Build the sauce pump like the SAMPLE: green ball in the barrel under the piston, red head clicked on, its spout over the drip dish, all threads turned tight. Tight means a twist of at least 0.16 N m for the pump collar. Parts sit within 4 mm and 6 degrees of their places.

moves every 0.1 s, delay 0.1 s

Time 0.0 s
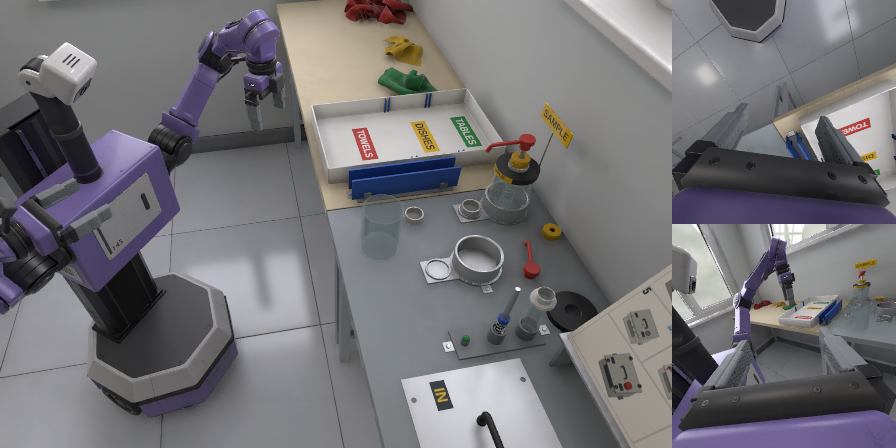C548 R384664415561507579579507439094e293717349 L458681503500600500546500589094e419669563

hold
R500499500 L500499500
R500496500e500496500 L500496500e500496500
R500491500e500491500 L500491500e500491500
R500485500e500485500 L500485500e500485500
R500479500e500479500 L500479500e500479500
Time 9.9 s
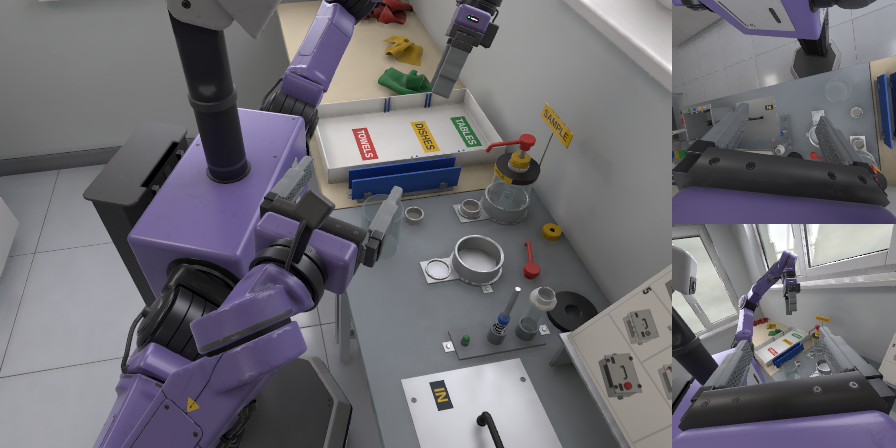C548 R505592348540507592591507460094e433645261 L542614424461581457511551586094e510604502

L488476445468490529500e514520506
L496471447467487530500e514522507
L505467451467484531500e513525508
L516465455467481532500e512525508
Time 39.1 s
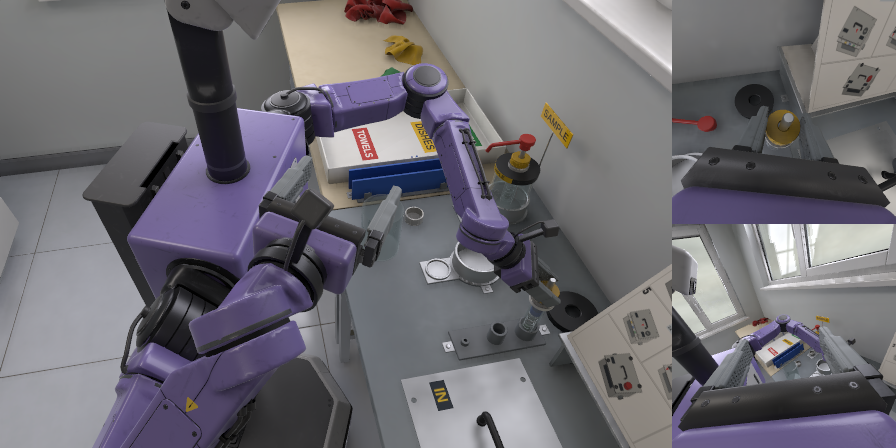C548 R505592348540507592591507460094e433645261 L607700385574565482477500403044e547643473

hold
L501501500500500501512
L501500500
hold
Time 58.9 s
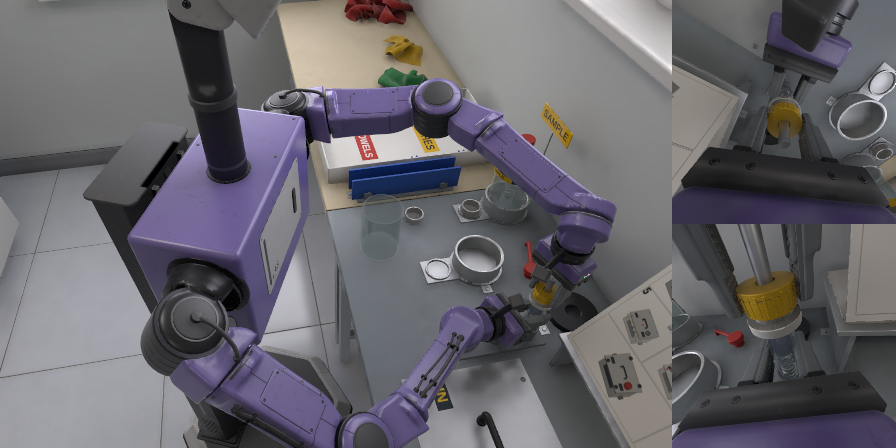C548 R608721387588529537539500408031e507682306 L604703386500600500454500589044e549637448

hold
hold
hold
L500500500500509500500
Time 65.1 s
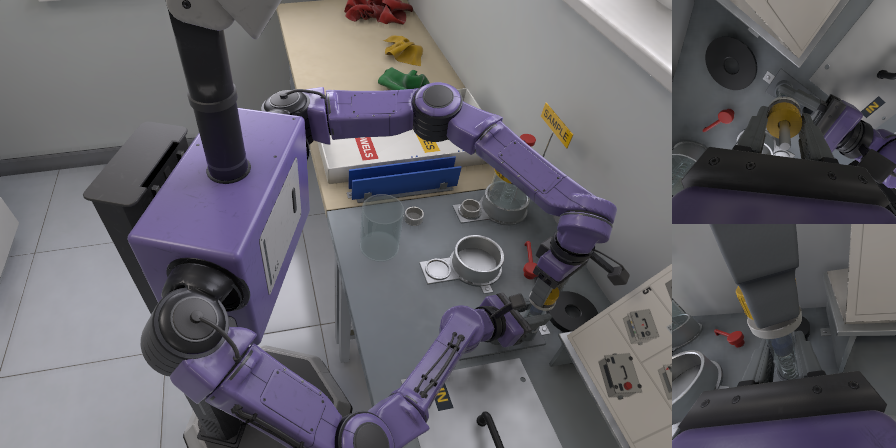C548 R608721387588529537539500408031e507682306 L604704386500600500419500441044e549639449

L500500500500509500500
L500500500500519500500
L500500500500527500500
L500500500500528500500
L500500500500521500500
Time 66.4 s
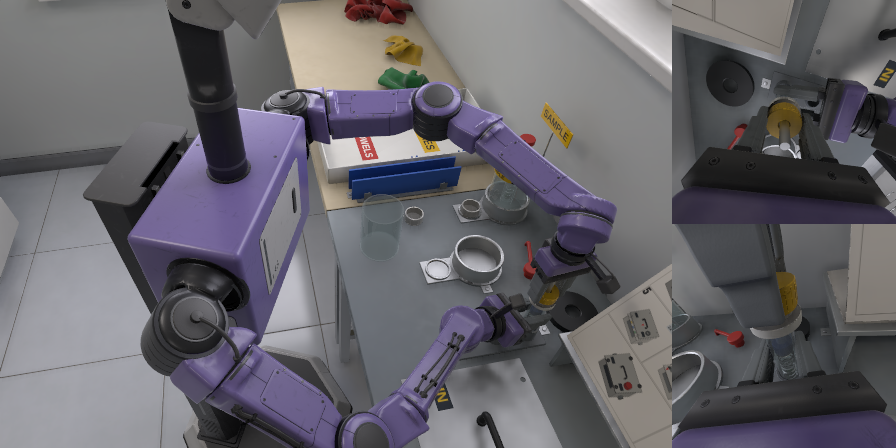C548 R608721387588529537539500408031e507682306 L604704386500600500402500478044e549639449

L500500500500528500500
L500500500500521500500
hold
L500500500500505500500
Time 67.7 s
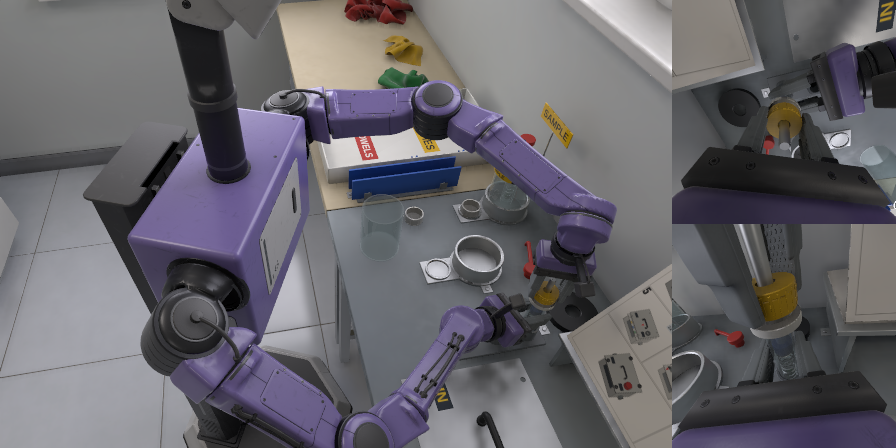C548 R608721387588529537539500408031e507682305 L604704386500600500405500530044e549638449

L500500500500505500500
hold
hold
hold
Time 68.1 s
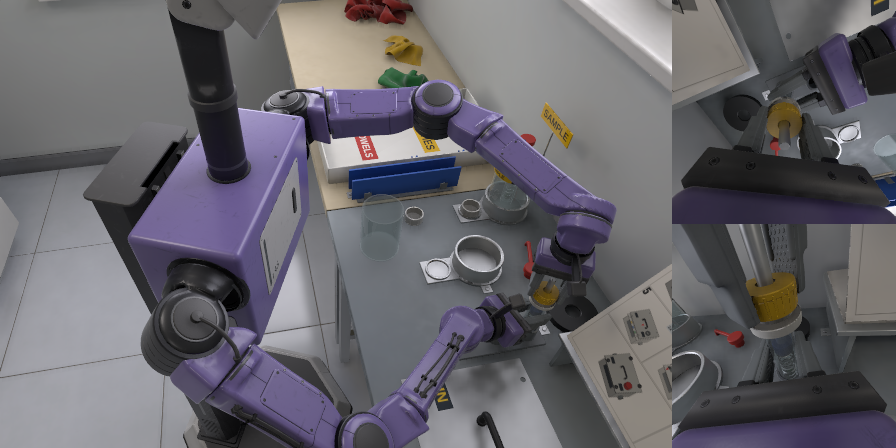C548 R608721387588529537539500408031e507682306 L604704386500600500407500537044e549638448

L500500500500510500500
L500500500500519500500
L500500500500527500500
L499500500500528500500
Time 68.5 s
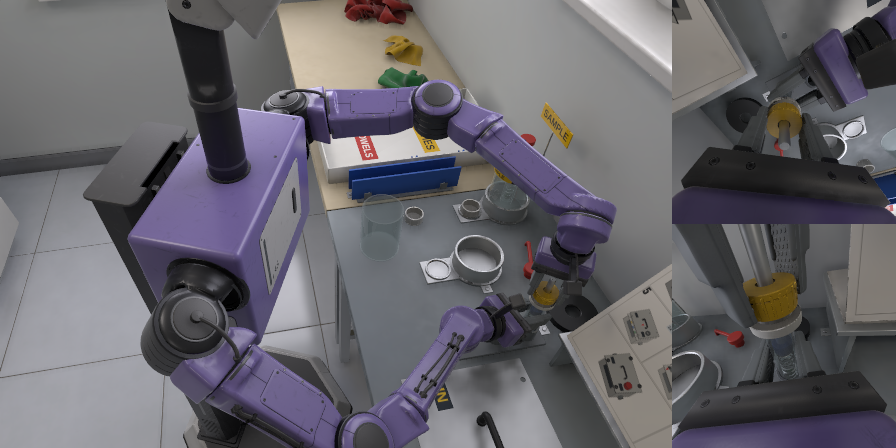C548 R608721387588529537539500408031e507682306 L604704386500600500414500551044e549638448

L499500500500521500500
hold
L500500500500505500500
hold
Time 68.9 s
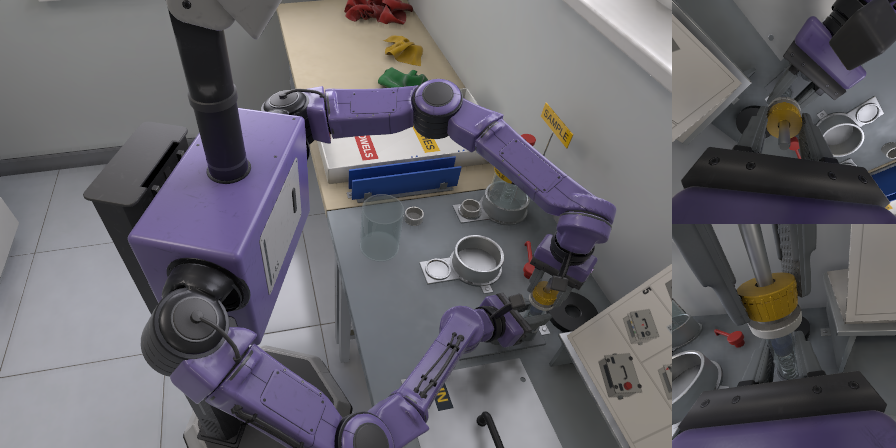C548 R608721387588529537539500408031e507682305 L604704386500600500424500565044e549637449

hold
hold
L500500500500509500500
L500500500500519500500
L499500500500527500500
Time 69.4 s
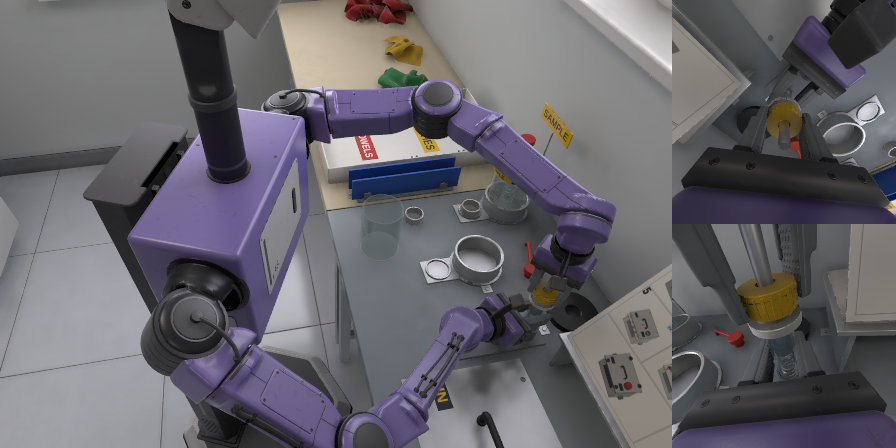C548 R608721387588529537539500408031e507682306 L604704386500600500427500568044e549637448

L499500500500528500500
L499500500500521500500
hold
L500500500500505500500
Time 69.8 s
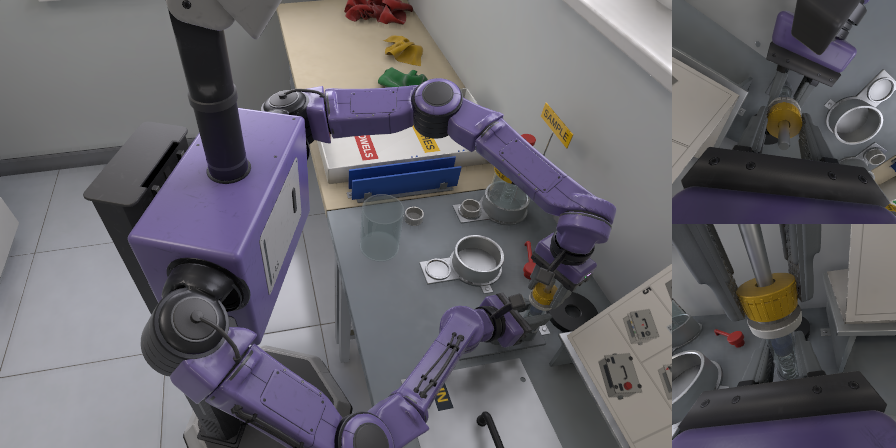C548 R608721387588529537539500408031e507682305 L604704386500600500448500585044e549637448

hold
hold
hold
L500500500500510500500
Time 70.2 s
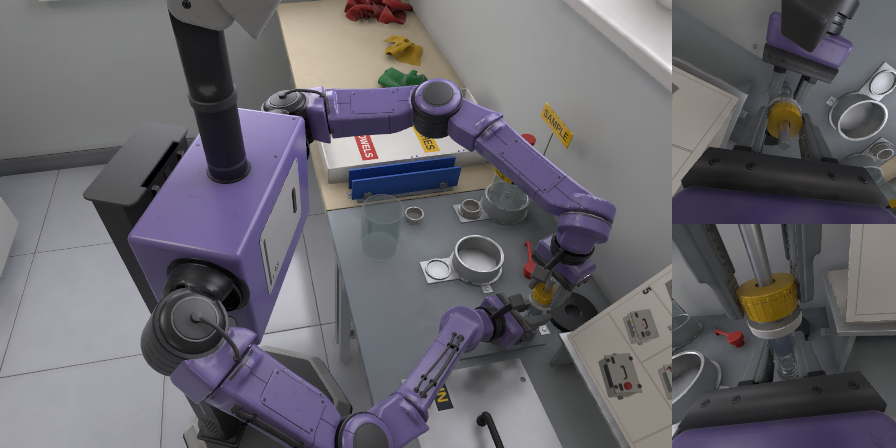C548 R608721387588529537539500408031e507682305 L604704386500600500450500587044e549637448

L500500500500519500500
L500500500500527500500
L499500500500528500500
L499500500500521500500
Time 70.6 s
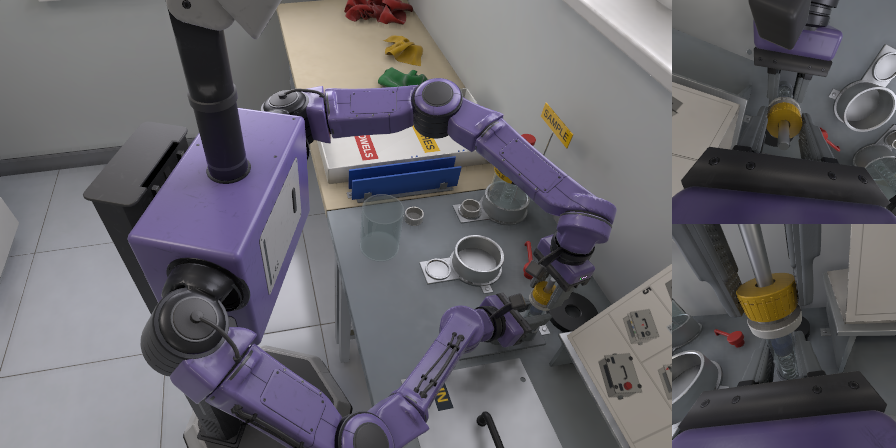C548 R608721387588529537539500408031e507682306 L604704386500600500472500596044e549637448

hold
hold
hold
hold
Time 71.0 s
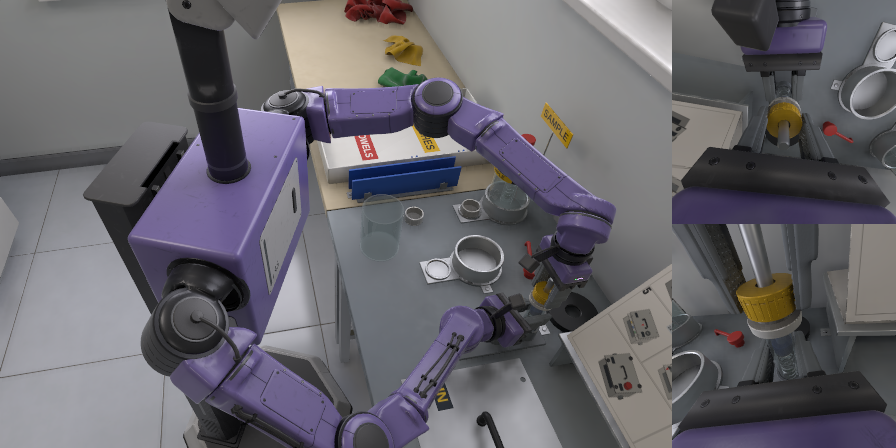C548 R608721387588529537539500408031e507682305 L604704386500600500482500598044e549636448

hold
L500500500500510500500
L500500500500519500500
L500500500500527500500
L500500500500528500500
L500500500500521500500
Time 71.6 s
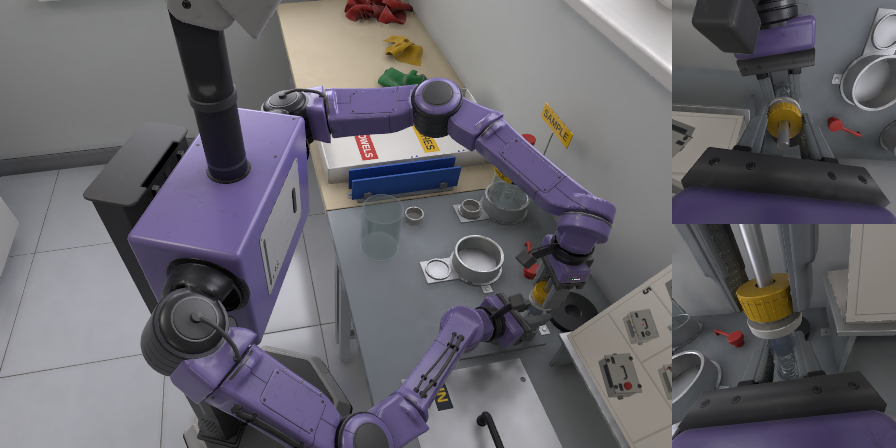C548 R608721387588529537539500408031e507682306 L604704386500600499501501600044e549636448

hold
L499500500500505500500
hold
hold
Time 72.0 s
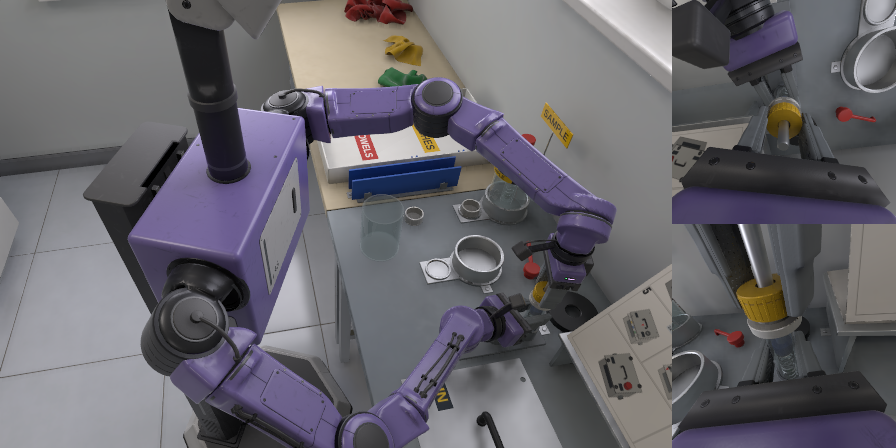C548 R608721387588529537539500408031e507682305 L604704386500600500515500599044e549636448

hold
L500500500500500500510
hold
hold
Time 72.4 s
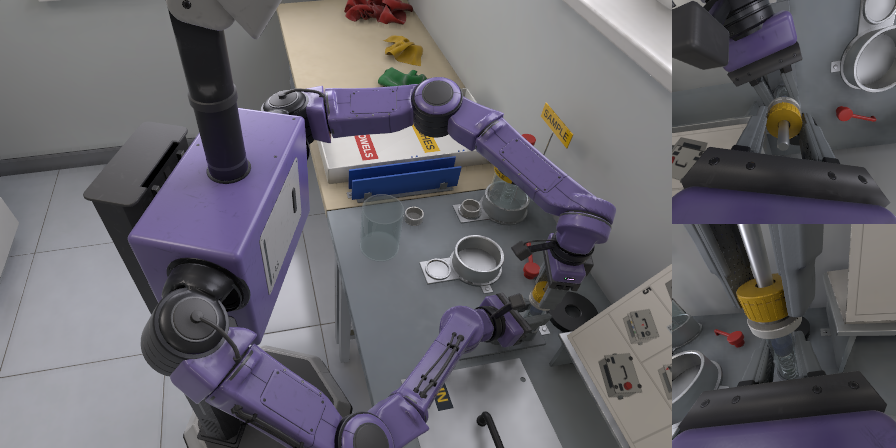C548 R608721387588529537539500408031e507682305 L604704386500600500515500599054e549636448

hold
L500500500500493500500
L500500500500479500500
L500500500500461500500
L500500501500444500500
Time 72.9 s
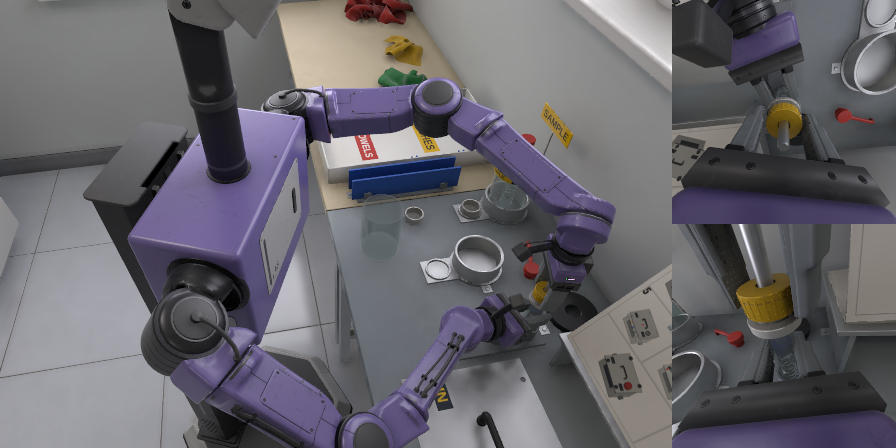C548 R608721387588529537539500408031e507682305 L604704386500600500504500600054e549636448

L499500501500432501500
L499500500500426501500
L500500500500424500500
L500500500500423500500e501506502
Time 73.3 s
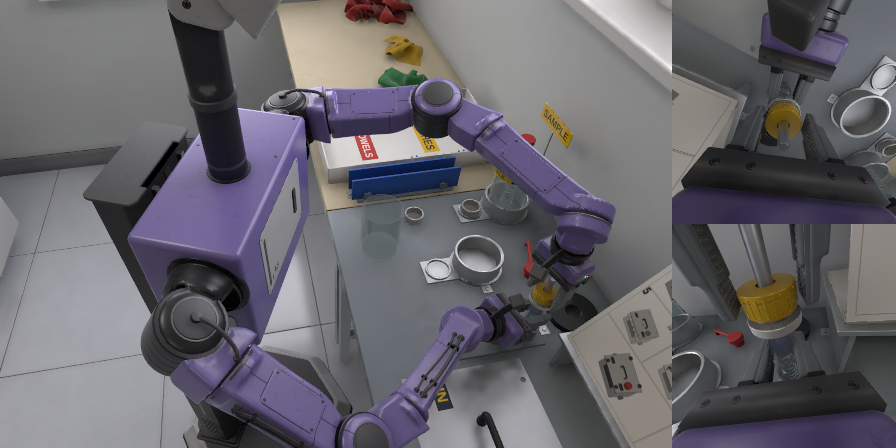C548 R608721387588529537539500408031e507682305 L604704386500600500438500578054e549637448

L500500500500423500500
L500500500500422500500
L500500500500422500500
L500500500500422500500
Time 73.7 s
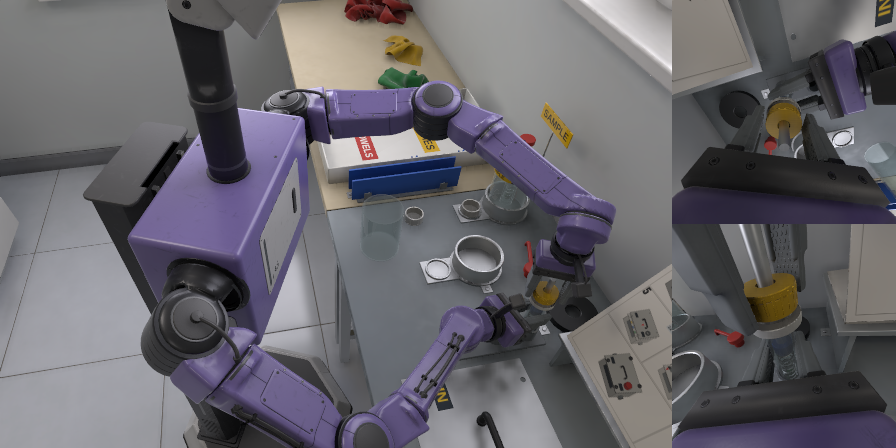C548 R608721387588529537539500408031e507682305 L604704386500600500400500507054e549639449

L500500500500422500500
L499500500500422500500
L500500500500427500500
L500499500500436500500
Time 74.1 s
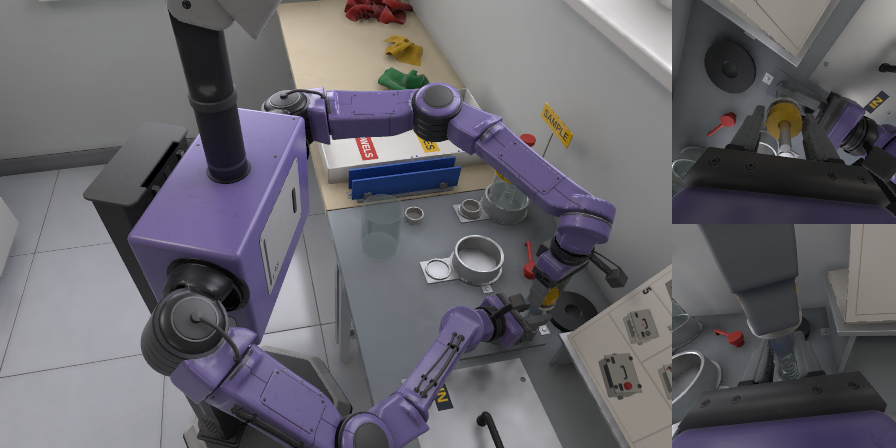C548 R608721387588529537539500408031e507682305 L604704386500600500429500430054e549640449

L500499500500453500495
L500500500500472500500
L500500500500487500500
hold
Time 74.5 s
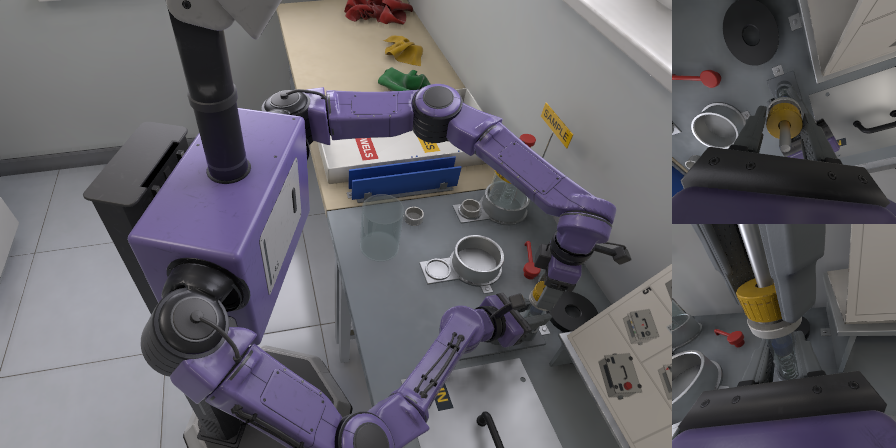C548 R608721387588529537539500408031e507682305 L604704386500600500471500404049e549640449

L500500500500499500490
hold
hold
hold
L499500500500500500494
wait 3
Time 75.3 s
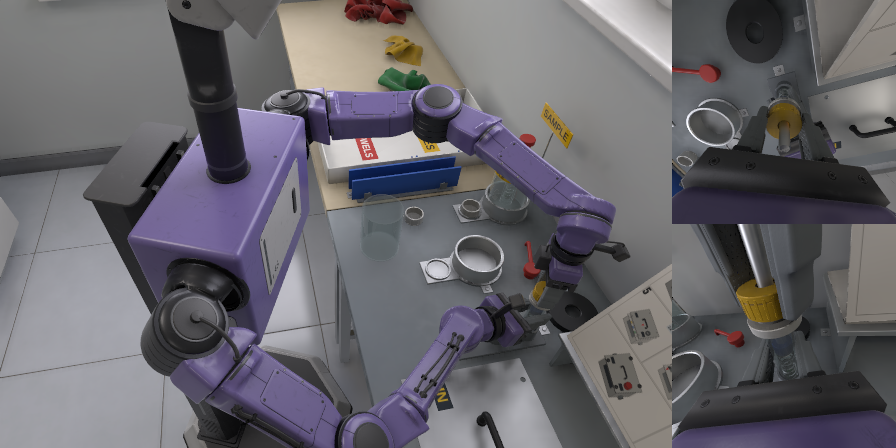C548 R608721387588529537539500408031e507682305 L604704386500600500473500404044e549640449

L500500500500509500500
L500500500500519500500
L500500500500527500500
L500500500500528500500
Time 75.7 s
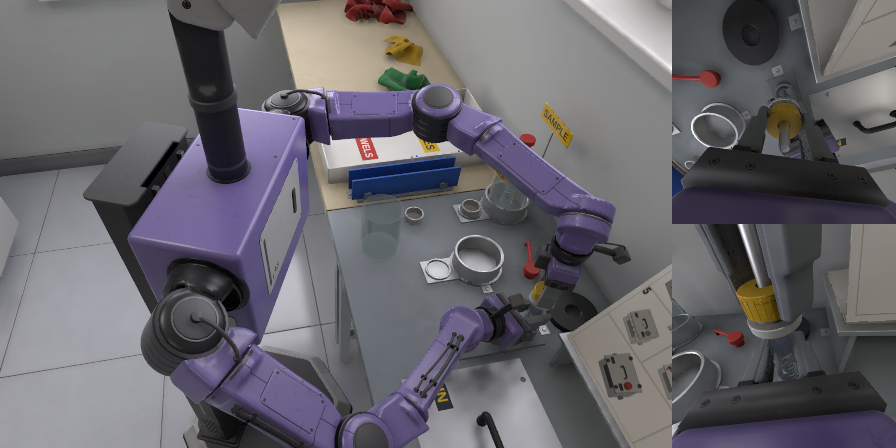C548 R608721387588529537539500408031e507682306 L604704386500600500459500409044e549640449

L500500500500521500500
hold
L500500500500505500500
hold
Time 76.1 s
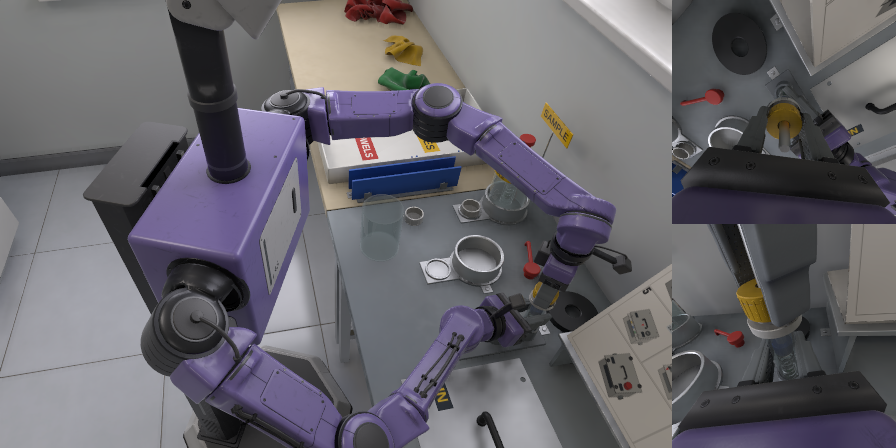C548 R608721387588529537539500408031e507682306 L604704386500600500443500418044e549640449

hold
hold
L499500500500510500500
L499500500500519500500
L499500500500527500500
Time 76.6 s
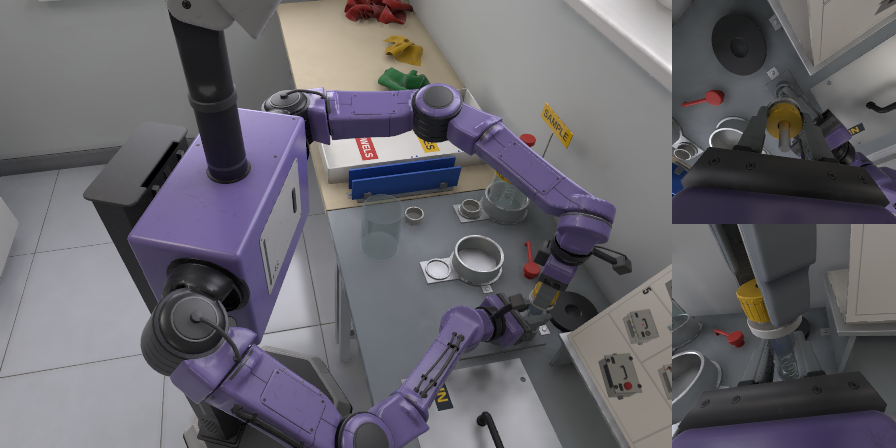C548 R608721387588529537539500408031e507682305 L604704386500600500440500420044e549640449

L500500500500528500500
L500500500500521500500
hold
L500500500500505500500
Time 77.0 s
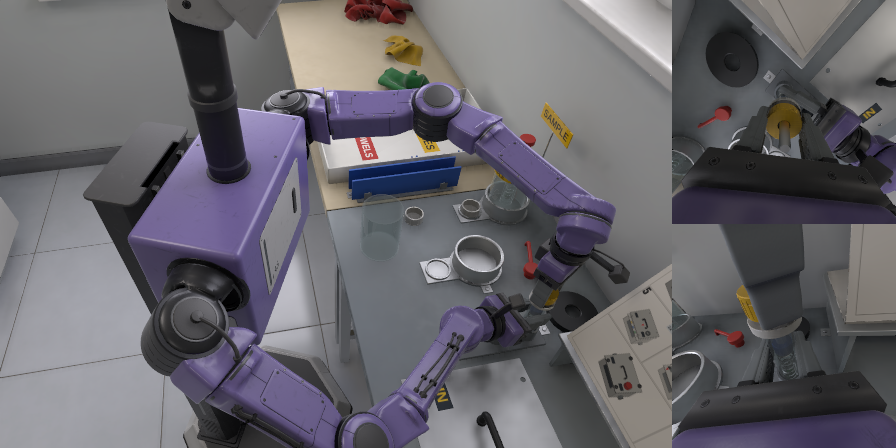C548 R608721387588529537539500408031e507682306 L604704386500600500421500439044e549639449

hold
hold
hold
L500500500500509500500
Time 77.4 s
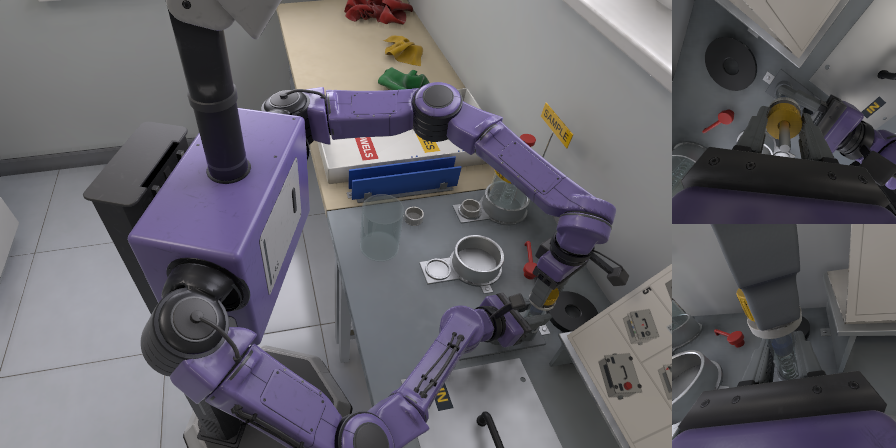C548 R608721387588529537539500408031e507682306 L604704386500600500419500441044e549639449

L500500500500519500500
L500500500500527500500
L499500500500528500500
L499500500500521500500
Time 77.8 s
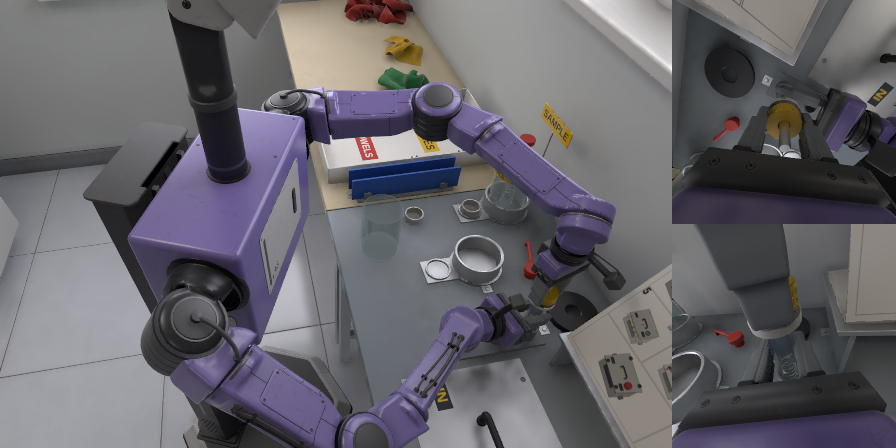C548 R608721387588529537539500408031e507682306 L604704386500600500408500461044e549639449

hold
hold
hold
hold
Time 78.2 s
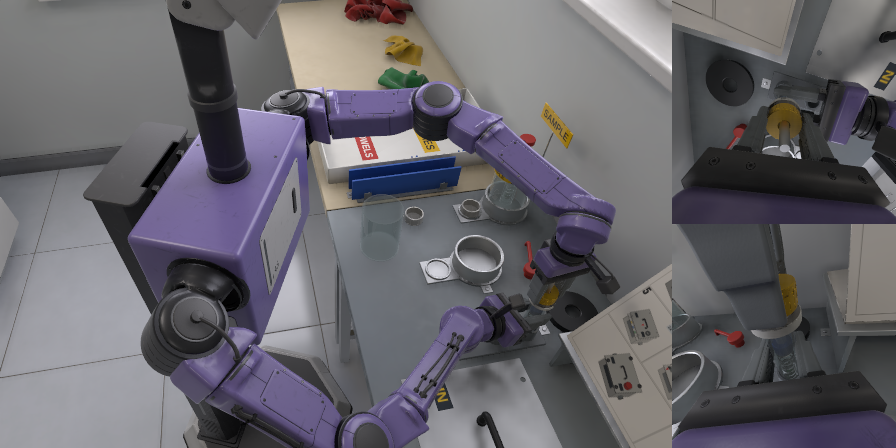C548 R608721387588529537539500408031e507682305 L604704386500600500404500471044e549639449

hold
L500500500500513500500
L500500500500527500500
L500500500500545500500
L500500500500557500500
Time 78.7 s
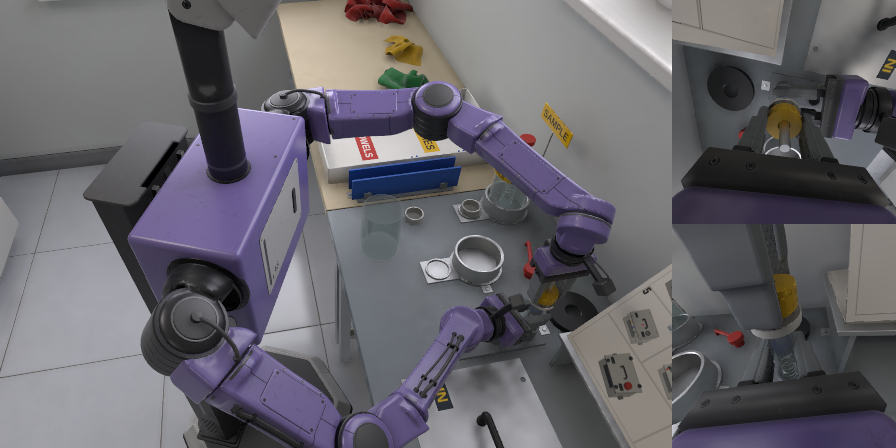C548 R608721387588529537539500408031e507682305 L604704386500600500400500493044e549638449

L500500501500565500500
L500500501500568500500
L500500501500570500500
L500500500500570500500
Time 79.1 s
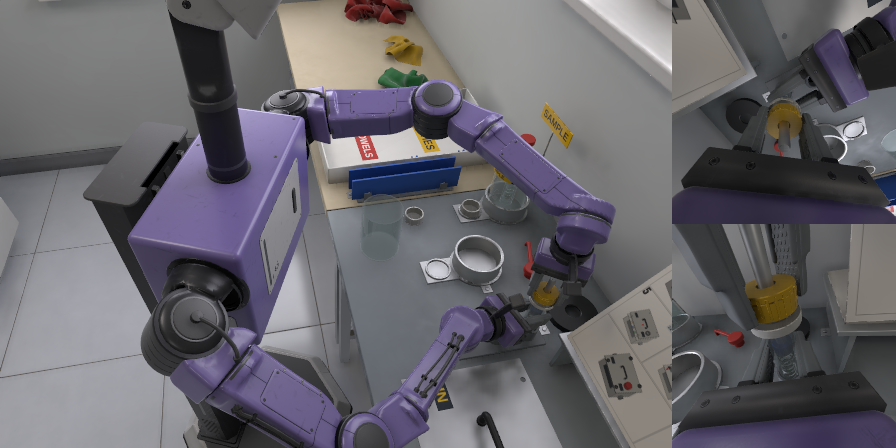C548 R608721387588529537539500408031e507682306 L604704386500600499420500560044e549637449

L500500500501570500500
L500500500501569500500
L500500500500562500500
L500500500500551500500
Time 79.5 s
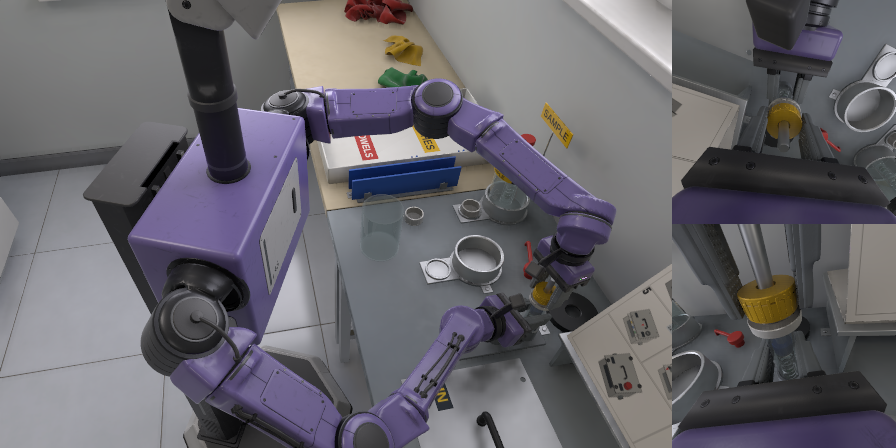C548 R608721387588529537539500408031e507682306 L604704386500600500481500598044e549637448

L500500500500534500500
hold
hold
hold
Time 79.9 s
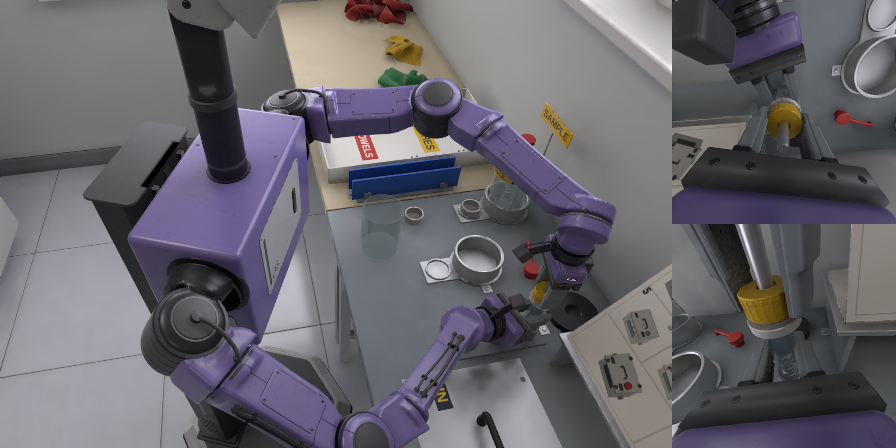C548 R608721387588529537539500408031e507682306 L604704386500600500510500599044e549636448

hold
hold
L499500500500500499510
hold
hold
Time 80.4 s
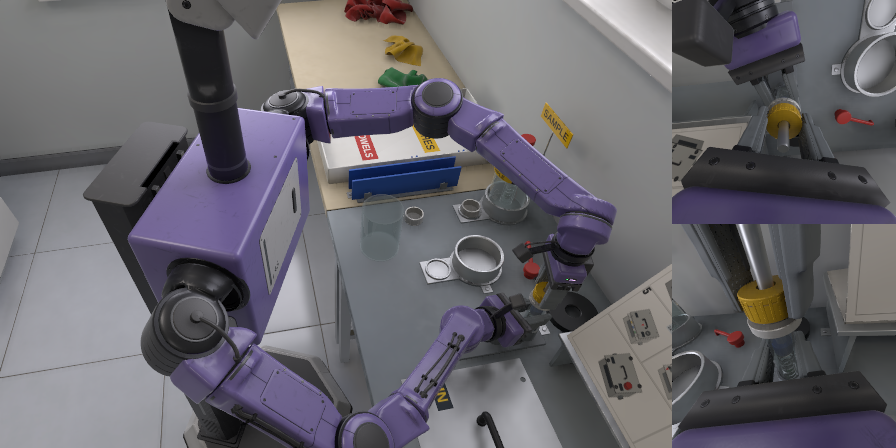C548 R608721387588529537539500408031e507682306 L604704386500600500511500599054e549636448

hold
L500500501500490500500
L500500501500470501500
L500500500500449501500
